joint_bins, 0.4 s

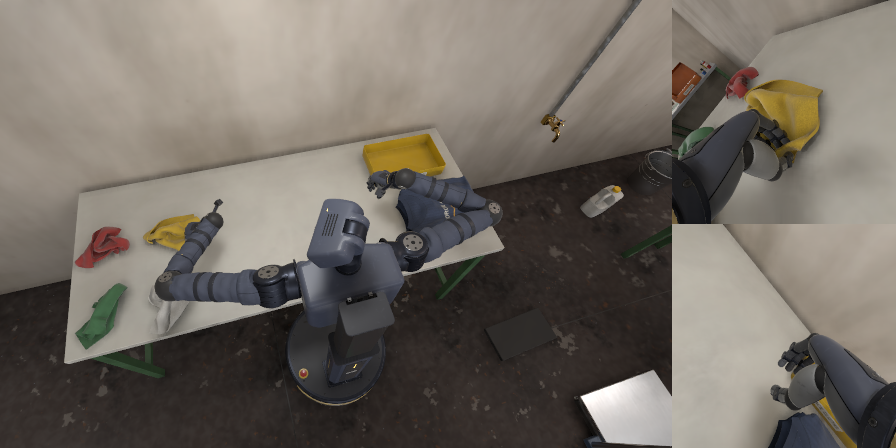R joints 82 81 -73 138 73 -67 40, 418 -251 1003, 0 0 -100, 94 35 0, 30, tips 15 24 124, 21 69 126, 4 70 125, -12 70 122, -28 72 109. L joints 57 71 -77 101 36 -81 105, 502 493 814, 2 4 -100, -42 -91 -5, 9, tips 16 -39 121, 21 -62 124, 4 -65 124, -13 -62 122, -28 -64 109. Torso joints 661. Base. Camera -318 183 2170, 47 -18 -87, -27 -96 5

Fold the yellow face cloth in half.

128 127 128 128 128 128 128 81 128 128 128 128 128 128 128 128 128 128 128 128 128 128 128 127 128 128 127 128 129 128 0 128 123 127 128 132 128 128 131 128 128 130 128 128 131 128 128 128 128 128
